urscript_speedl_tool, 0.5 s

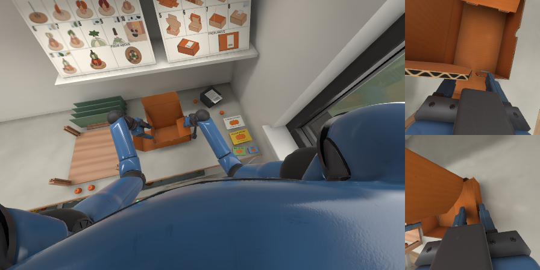R -97 741 448, -42 85 31, 90 35 25, 32. L -328 744 395, 39 91 14, 27 3 -96, 66. Base. Camera 830, 0 89 45, 100 0 0

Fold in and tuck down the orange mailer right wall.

speedl(in_tool([-0.008, -0.011, 0.012, -0.33, 0.18, -0.17]), a=5) # right
rq_move(169) # right
speedl(in_tool([0.000, 0.005, -0.002, -0.03, 0.01, -0.02]), a=5) # left
rq_move(94) # left
set_base([0.000, 0.000, 0.000])
